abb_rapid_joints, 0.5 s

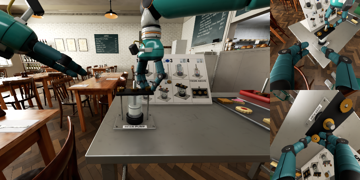R joints 95 32 -69 68 -90 94 -168, 542 -51 996, 0 0 -100, 73 68 0, 19, tips 0 -19 146, 12 18 146, -12 17 146. L joints 42 70 -22 131 -111 57 -68, 465 154 1057, 58 -55 -60, -68 -73 1, 33, tips 0 26 145, 12 -25 146, -12 -24 146. Torso joints 484. Base. Head 0 17. Camera 201 0 1085, 95 0 -30, 0 -100 0
T_ROB_R: MoveAbsJ [95.2,31.9,-68.8,67.7,-90.1,94.4,-168.0], vmax, fine, tool0;
T_ROB_R: g_MoveTo 19.4;
T_ROB_R: Set_thumb [0.0,-18.8,145.7];
T_ROB_R: Set_index [11.5,18.1,146.4];
T_ROB_R: Set_middle [-11.5,17.3,146.4];
T_ROB_L: MoveAbsJ [42.3,70.1,-22.4,130.8,-111.3,56.8,-68.2], vmax, fine, tool0;
T_ROB_L: g_MoveTo 33.4;
T_ROB_L: Set_thumb [0.0,25.9,145.3];
T_ROB_L: Set_index [11.5,-24.8,146.4];
T_ROB_L: Set_middle [-11.5,-24.4,146.1];
Set_torso [483.7];
Set_base [0.0,0.0,0.0];
Set_head [0.0,17.3];

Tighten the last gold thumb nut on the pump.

T_ROB_R: MoveAbsJ [95.2,31.8,-68.9,67.6,-90.1,94.4,-156.6], vmax, fine, tool0;
T_ROB_R: g_MoveTo 0.6;
T_ROB_R: Set_thumb [0.0,-6.1,140.9];
T_ROB_R: Set_index [11.5,8.7,143.2];
T_ROB_R: Set_middle [-11.5,7.8,143.1];
T_ROB_L: MoveAbsJ [42.3,70.2,-22.4,130.8,-111.3,56.8,-68.2], vmax, fine, tool0;
Set_base [-0.1,-0.1,0.0];
